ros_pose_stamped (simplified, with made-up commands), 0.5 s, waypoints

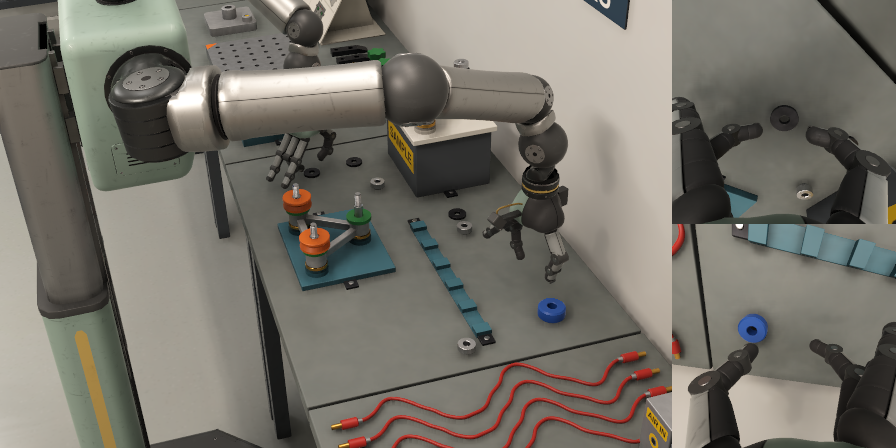R 661 -234 83, 1 0 -100, -27 96 0, 60, tips 0 -40 145, 23 103 129, 0 38 147, -23 101 131. L 395 323 23, 1 0 -100, 86 52 0, 45, tips 0 32 129, 23 -100 132, 0 -30 131, -23 -100 132. Base. Camera 45 -1434 1067, 18 81 -56, 96 -26 -6
right_pose: {position: {x: 0.6609, y: -0.2342, z: 0.0829}, orientation: {x: -0.135, y: 0.991, z: 0.001, w: 0.003}}
right_gripper: {position: 0.0598}
right_thumb: {thumb_x: 0.0000, thumb_y: -0.0396, thumb_z: 0.1447}
right_index: {index_x: 0.0230, index_y: 0.1029, index_z: 0.1288}
right_middle: {middle_x: 0.0000, middle_y: 0.0379, middle_z: 0.1466}
right_ring: {ring_x: -0.0230, ring_y: 0.1005, ring_z: 0.1311}
left_pose: {position: {x: 0.3947, y: 0.3231, z: 0.0230}, orientation: {x: 0.492, y: 0.870, z: 0.000, w: 0.004}}
left_gripper: {position: 0.0449}
left_thumb: {thumb_x: 0.0000, thumb_y: 0.0325, thumb_z: 0.1286}
left_index: {index_x: 0.0230, index_y: -0.0995, index_z: 0.1319}
left_middle: {middle_x: 0.0000, middle_y: -0.0302, middle_z: 0.1305}
left_ring: {ring_x: -0.0230, ring_y: -0.0995, ring_z: 0.1319}
base: {forward: 0.0000, left: 0.0000, turn_left: 0.000}

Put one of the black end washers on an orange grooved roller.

right_pose: {position: {x: 0.6731, y: -0.2849, z: 0.0545}, orientation: {x: -0.135, y: 0.991, z: -0.001, w: 0.005}}
right_gripper: {position: 0.0606}
right_thumb: {thumb_x: 0.0000, thumb_y: -0.0398, thumb_z: 0.1448}
right_index: {index_x: 0.0230, index_y: 0.1035, index_z: 0.1287}
right_middle: {middle_x: 0.0000, middle_y: 0.0381, middle_z: 0.1467}
right_ring: {ring_x: -0.0230, ring_y: 0.1035, ring_z: 0.1281}
left_pose: {position: {x: 0.3948, y: 0.3228, z: 0.0234}, orientation: {x: 0.492, y: 0.870, z: 0.000, w: 0.004}}
left_gripper: {position: 0.0453}
left_thumb: {thumb_x: 0.0000, thumb_y: 0.0325, thumb_z: 0.1285}
left_index: {index_x: 0.0230, index_y: -0.1029, index_z: 0.1287}
left_middle: {middle_x: 0.0000, middle_y: -0.0308, middle_z: 0.1304}
left_ring: {ring_x: -0.0230, ring_y: -0.1029, ring_z: 0.1286}
base: {forward: 0.0000, left: -0.0001, turn_left: 0.000}
